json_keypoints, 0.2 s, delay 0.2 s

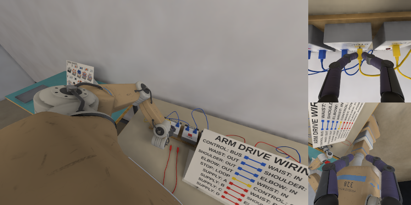R 315 -299 1280, -20 36 -91, -57 -80 -19, 28, tips 0 -23 146, 0 22 146. L 417 310 902, 75 34 -57, -42 91 -1, 6, tips 0 12 143, 0 -10 144. Base. Head 50 44. Camera 67 62 1526, 46 56 -69, 77 -64 0
{"right": {"points": [338.8, -342.6, 1389.4, 328.4, -279.9, 1284.8, 300.8, -318.7, 1275.5], "thumb": [0.0, -22.9, 146.1], "index": [0.0, 22.2, 146.4]}, "left": {"points": [326.8, 269.3, 970.1, 411.4, 322.1, 902.1, 422.2, 298.8, 902.3], "thumb": [0.0, 12.1, 143.5], "index": [0.0, -10.2, 144.1]}, "base": [0.0, 0.0, 0.000], "head": [0.874, 0.759]}

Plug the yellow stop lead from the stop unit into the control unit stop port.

{"right": {"points": [338.1, -343.5, 1389.3, 327.5, -280.9, 1284.7, 300.1, -319.6, 1275.5], "thumb": [0.0, -22.8, 146.1]}, "left": {"points": [327.5, 270.5, 957.7, 412.8, 320.5, 889.0, 421.2, 302.4, 889.1], "thumb": [0.0, -16.6, 126.1], "index": [0.0, 29.6, 114.8]}, "head": [0.871, 0.760]}
